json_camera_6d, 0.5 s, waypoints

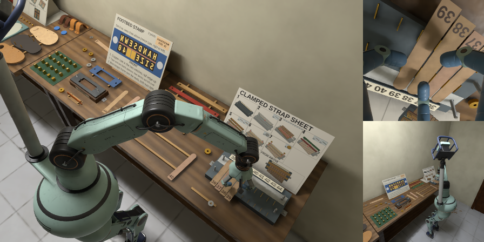R 231 256 1169, 0 61 79, -77 -50 39, 47, tips 0 -32 132, 27 16 133, -27 16 132. Base. Camera 1954, 0 -61 -79
{"arm": {"position": [0.231, 0.256, 1.169], "rotation": [-0.636, 0.608, -0.474, -0.771, -0.503, 0.390], "gripper": 0.047, "thumb": [0.000, -0.032, 0.132], "index": [0.027, 0.016, 0.133], "middle": [-0.027, 0.016, 0.132]}, "base": [0.000, 0.000, 0.000]}

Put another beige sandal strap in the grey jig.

{"arm": {"position": [0.144, 0.199, 1.157], "rotation": [-0.654, 0.599, -0.462, -0.756, -0.514, 0.404], "gripper": 0.048, "thumb": [0.000, -0.032, 0.132], "index": [0.028, 0.016, 0.132], "middle": [-0.027, 0.016, 0.132]}, "base": [0.000, 0.000, 0.000]}
